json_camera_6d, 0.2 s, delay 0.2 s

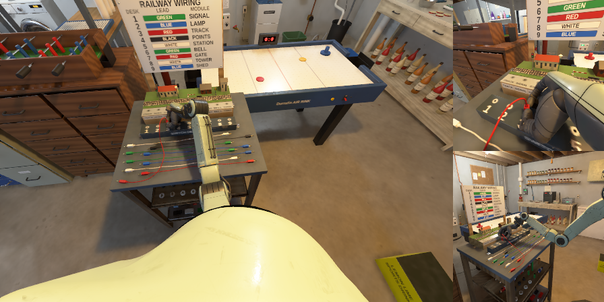R -294 -140 858, -60 56 57, -24 -80 54, 2, tips 23 39 128, 25 65 131, 8 55 75, -14 51 67. Base. Camera 668, 0 -58 -81
{"arm": {"position": [-0.294, -0.140, 0.858], "rotation": [-0.763, -0.193, -0.617, -0.237, -0.804, 0.545], "gripper": 0.002, "thumb": [0.023, 0.039, 0.128], "index": [0.025, 0.065, 0.131], "middle": [0.008, 0.055, 0.075], "ring": [-0.014, 0.051, 0.067]}, "base": [0.000, 0.000, 0.000]}

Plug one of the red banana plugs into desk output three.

{"arm": {"position": [-0.294, -0.137, 0.862], "rotation": [-0.765, -0.195, -0.614, -0.236, -0.801, 0.550], "gripper": 0.007, "thumb": [0.023, 0.035, 0.128], "index": [0.026, 0.069, 0.132], "middle": [0.008, 0.055, 0.075], "ring": [-0.014, 0.052, 0.066]}, "base": [0.000, 0.000, 0.000]}
